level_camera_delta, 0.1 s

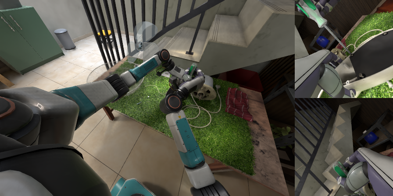R 216 276 402, 14 -3 99, 98 -17 -14, 11, tips 15 32 121, 22 59 122, 5 56 121, -12 58 119, -28 56 107. L 211 450 486, 24 97 8, -89 18 42, 71, tips 15 -6 122, 21 -96 121, 4 -89 123, -13 -86 119, -28 -88 105. Camera 544, 0 77 64, 100 0 0

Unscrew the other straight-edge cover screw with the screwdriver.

R501502499502521503490t499528487i499486495m500490495r500497499l500500500 L500501500500500500485t502486499i500505501m500507500r500501500l500500500
